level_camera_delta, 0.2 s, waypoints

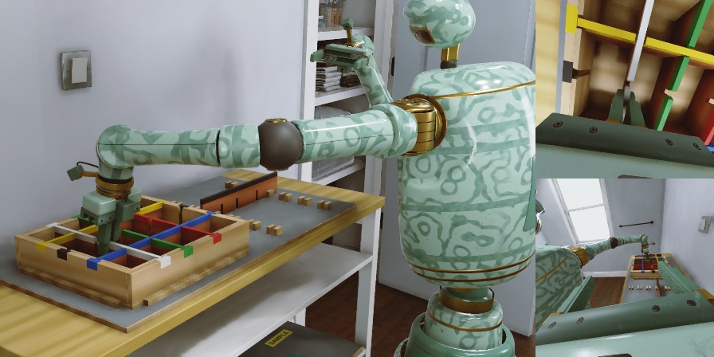R 181 181 1821, -40 7 -91, -91 -10 40, 110. L -299 492 1243, -16 98 10, 55 0 84, 7. Base. Camera 556, 1 27 96, 100 -3 0

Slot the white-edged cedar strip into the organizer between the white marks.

R499500500 L500503500500500500493 B500500500
